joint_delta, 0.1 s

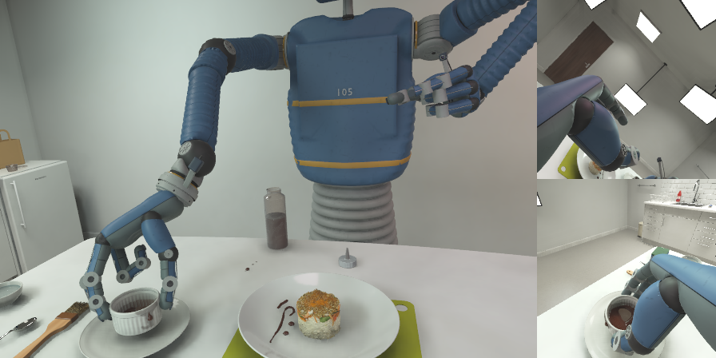R joints 91 6 28 44 80 35 -42, 1023 -278 64, 43 24 -87, 48 -88 -1, 80, tips 27 20 198, 41 126 199, 11 125 200, -18 69 90. L joints 126 45 9 140 -47 80 40, 602 200 392, 54 -83 -11, -83 -51 -21, 35, tips 27 -33 198, 27 -117 200, 11 -70 120, -18 -65 107. Torso joints 464. Camera 1528 185 447, -91 -33 -25, -32 95 -7

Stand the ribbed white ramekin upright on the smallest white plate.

R486495494487488494515486t502518499i500492499m500491498r500500500 L500500500500499500500499t500501500i500501500m500500499r500499499
